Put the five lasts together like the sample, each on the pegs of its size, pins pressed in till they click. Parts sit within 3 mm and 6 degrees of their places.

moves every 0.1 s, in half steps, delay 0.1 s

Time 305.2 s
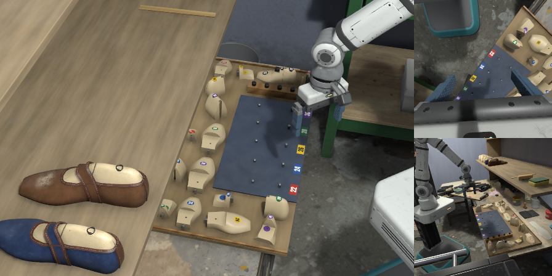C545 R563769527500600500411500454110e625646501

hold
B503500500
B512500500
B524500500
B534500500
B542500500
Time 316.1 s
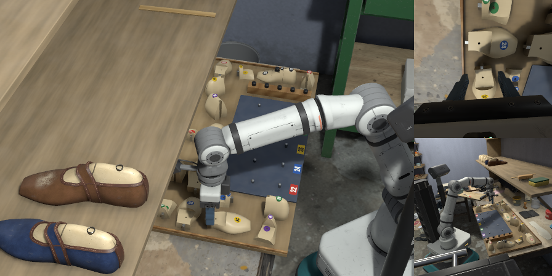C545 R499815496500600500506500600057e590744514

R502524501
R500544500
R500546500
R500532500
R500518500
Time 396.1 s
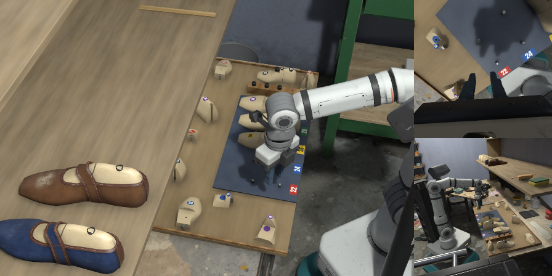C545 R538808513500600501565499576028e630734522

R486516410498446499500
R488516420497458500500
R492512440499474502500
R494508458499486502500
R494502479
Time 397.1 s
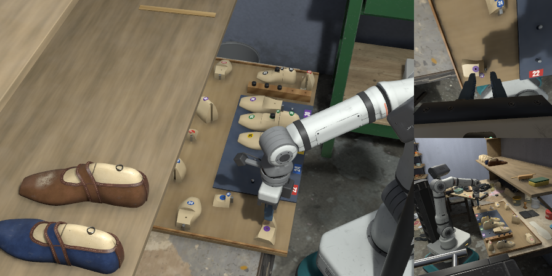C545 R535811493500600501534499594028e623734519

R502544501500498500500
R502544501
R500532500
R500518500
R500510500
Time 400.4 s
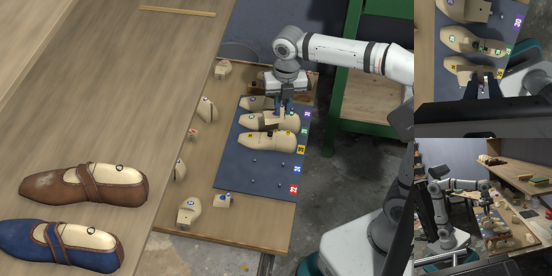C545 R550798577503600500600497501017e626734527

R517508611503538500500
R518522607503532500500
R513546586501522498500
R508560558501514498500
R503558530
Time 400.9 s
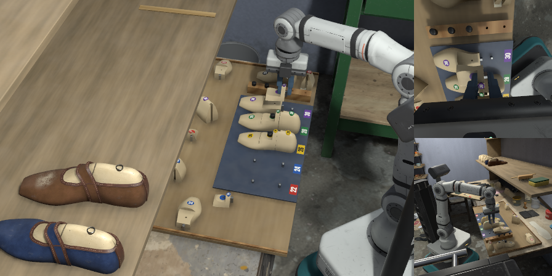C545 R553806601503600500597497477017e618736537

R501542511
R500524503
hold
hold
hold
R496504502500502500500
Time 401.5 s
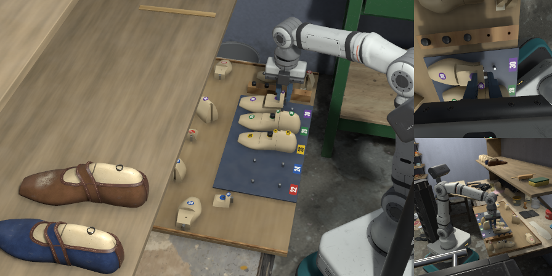C545 R554812602503600500597497476017e617736538

R492510503
R493512502
R497508500
hold
hold
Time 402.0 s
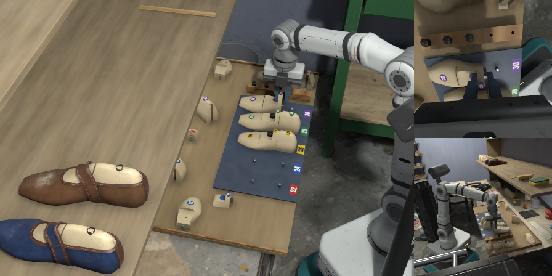C545 R552814603503600500597497475017e616737539

R500502500500500500510
R500502500500500500509
hold
hold
R500496500
R500480500
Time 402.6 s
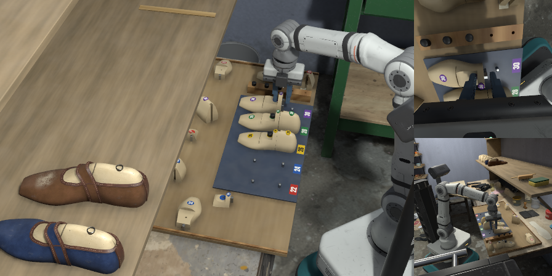C545 R552814603503600500597497475026e616737539

R498458499
R486434498502494504500
R466422497502488510500
R439434494505478518500
R414458491507468525535
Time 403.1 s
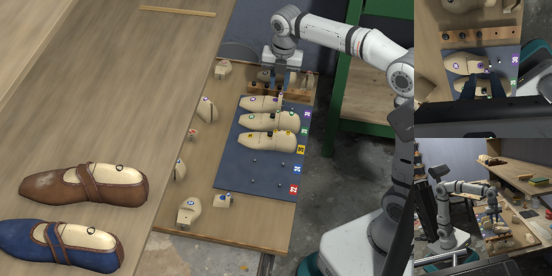C545 R546799602496600502599504484026e616736538

R402484491513458530500
R397502490516454533500
R399514491519454536500
R400520492522454535500
R402524491525456532500
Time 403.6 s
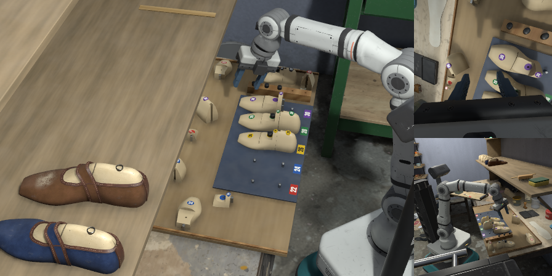C545 R519799599466594509592531525061e613737538

R404528491526462531500
R414528491521470524500
R429526493517478517500
R449522495511486512500
R469516496506494508500
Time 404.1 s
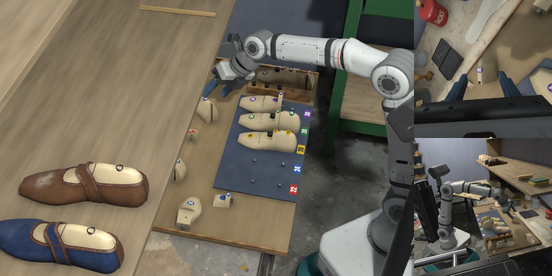C545 R499806597447584513575540553061e607739539

R484506497
hold
hold
hold
R499514502496500483500
R499528502492500466500
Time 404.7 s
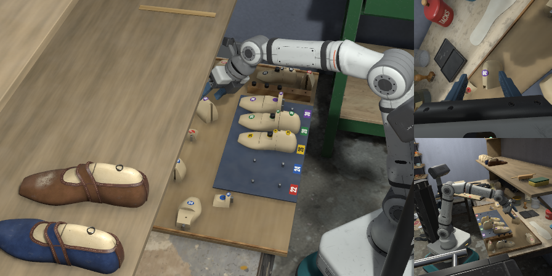C545 R497807597446583513574540554061e604740540

R497538500490500460500
R500534500490500460500
R500536500490500460500
R500534500490498460500
R500532500490498460500
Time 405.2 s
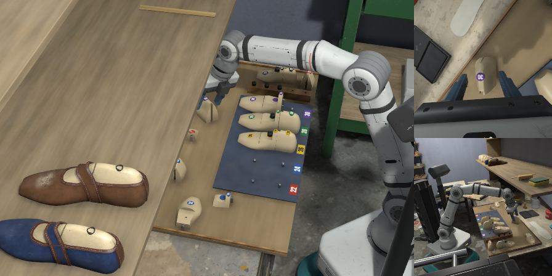C545 R497816597479598506585515551061e587749548

R499532502492500464500
R500530500494500476500
R500526500
R501516498
R500510500500500500460
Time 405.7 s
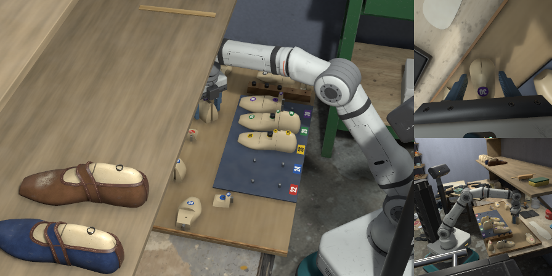C545 R497823597501600501586499551061e578756553

R500504500500500500460
R500502500500500500460
R500500500499500502460
R500498500499500502460
R500500500500500500490
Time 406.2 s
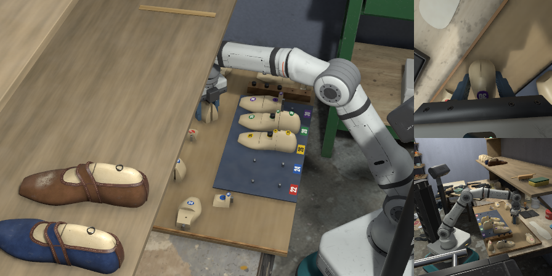C545 R497824597500600500586500551046e578756553

R500500500502500501490
R500500500500500500490
R500500500500500500500
hold
hold
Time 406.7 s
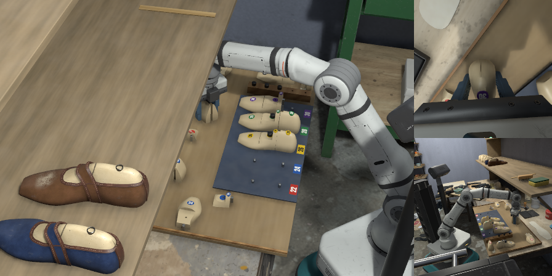C545 R497824597500600500586500551046e578756553

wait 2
R507480501500502500500
R519464503500508500500
R547458510500526500500
R572470512500546500500
R586476514500564500500
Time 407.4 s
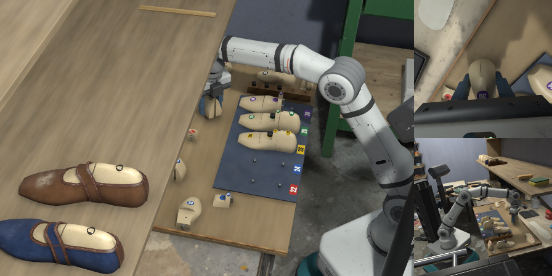C545 R503818599500600500592500540046e585751551

R584480510500572500500
R580478509500578500500
R573474505498582499500
R568470504498584499500
R567468503500586497500
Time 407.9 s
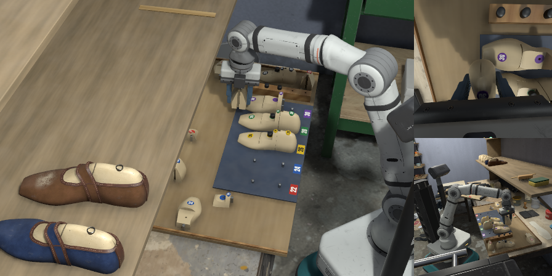C545 R524812601500600500596500472046e601742546

R565464501501586498500
R564464500500586500500
R564464500500586500500
R565462501498584499500
R569462500498582499500
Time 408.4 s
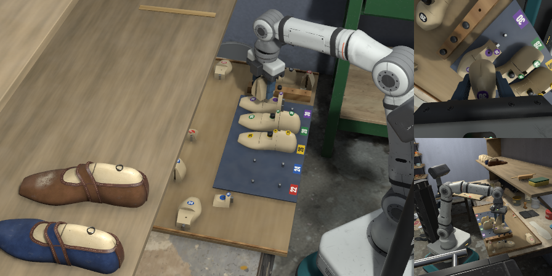C545 R541803601500600501549501413046e613737540

R572464500498580499500
R572482497498574499500
R566504497500566500500
R545536497501546498500
R521558500501526498500
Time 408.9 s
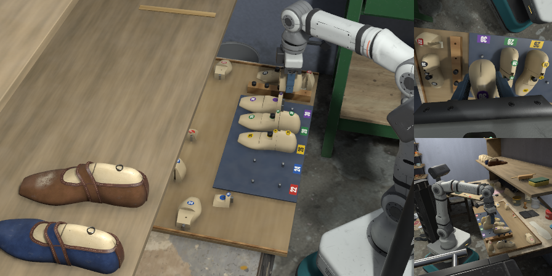C545 R559800601499600500485500401046e623735533

R504558501498510499500
R503538500
R501518498500500500500
hold
hold
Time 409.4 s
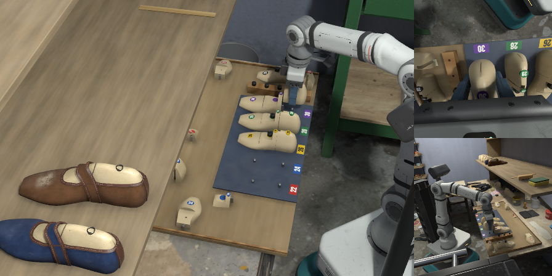C545 R561810601500600500477500403046e623735534

hold
R500502500
R500508500500498500500
R500512500
R500512500
R500508500
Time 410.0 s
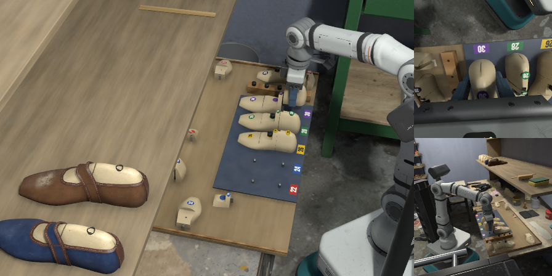C545 R561812601500600500478500402046e622735534

hold
hold
hold
R498514499500502500500
R497528497500504500500
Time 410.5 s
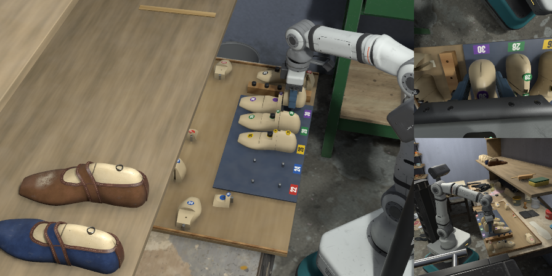C545 R560814601500600500478500402046e622735534

R496528499
R496518502
R499512502
R500510500
R500506500
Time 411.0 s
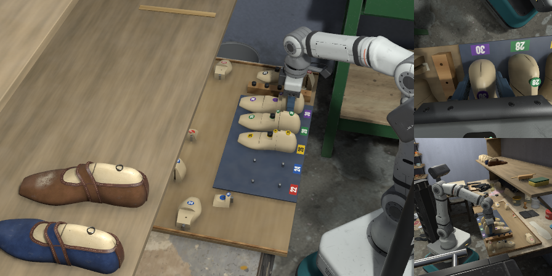C545 R560819601500600500477500403046e621735535

hold
hold
hold
R500506500
R500512500500498500500
R500512500
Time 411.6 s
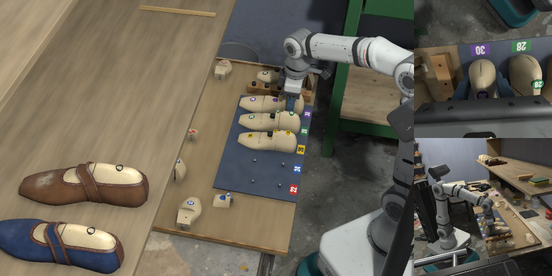C545 R560821601500600500477500403046e620736536

R500508500
R500506500
R500504500500500500510
R500502500
hold
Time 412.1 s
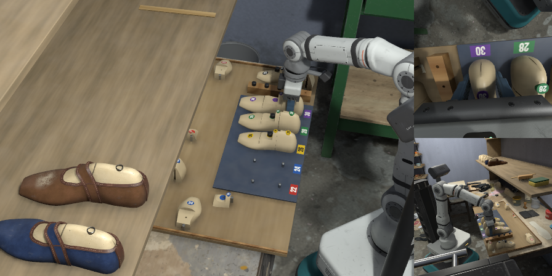C545 R560823601500600500478500403054e620736536

hold
R500496500
R500480500
R500458500
R500430503
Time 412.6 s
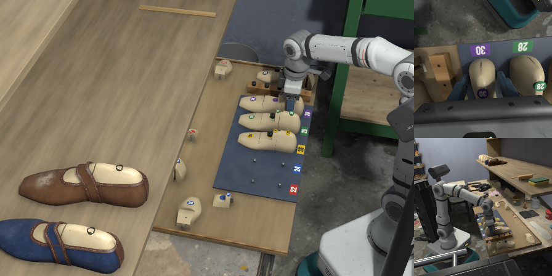C545 R560817601500600500478500403056e621735535

R496412510
R488412529
R479430551500500500468
R473474573
R471518581
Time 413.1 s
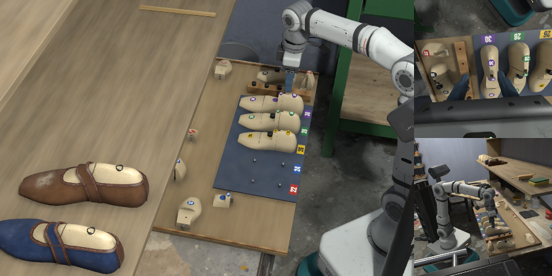C545 R556800611500600500477500403052e617737540

R475548568
R482554548
R490546526
R495534512
R500516503
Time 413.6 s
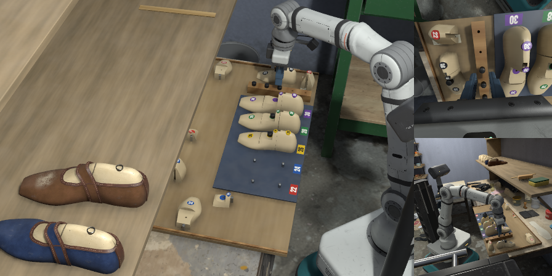C545 R552812622500600500478500403024e610741550

hold
R500500500
hold
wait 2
R500506500
R500512500
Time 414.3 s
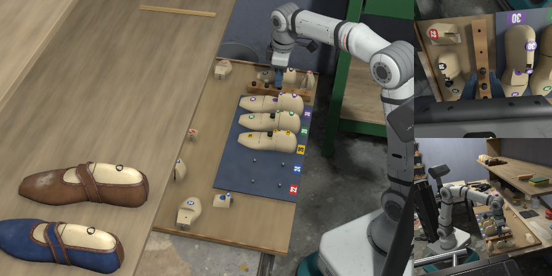C545 R552813622500600500478500403024e610741551

R500520500
R500522500
R500518500
R501510498
hold
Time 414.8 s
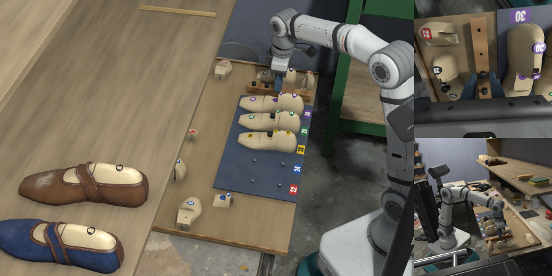C545 R552818622500600500478500403024e610741551

R500500500
R500500500500500500476
hold
hold
hold
hold
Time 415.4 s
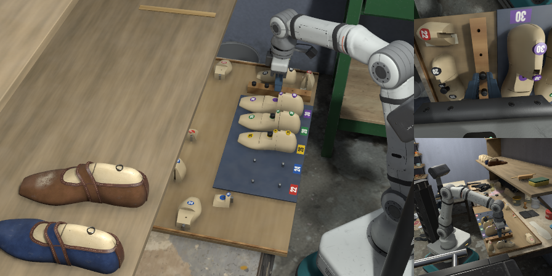C545 R552818622500600500478500403012e610741551

hold
hold
hold
R500480500
R500458500
R499434492
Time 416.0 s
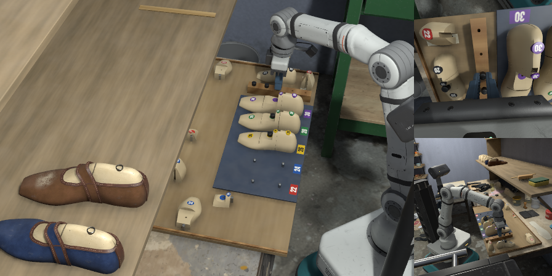C545 R552814622500600500478500403011e610741551

R496424480
R487438454
R481466430
R480494426
R483514440
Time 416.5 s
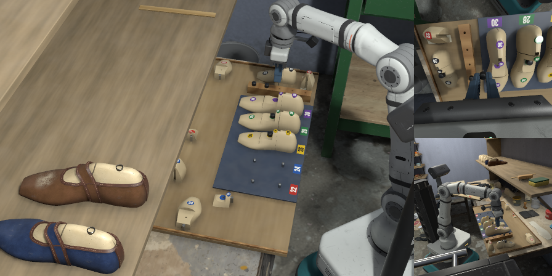C545 R549802609500600501478501403011e613738542

R489526464
R495524482
R500514494
hold
R500500500
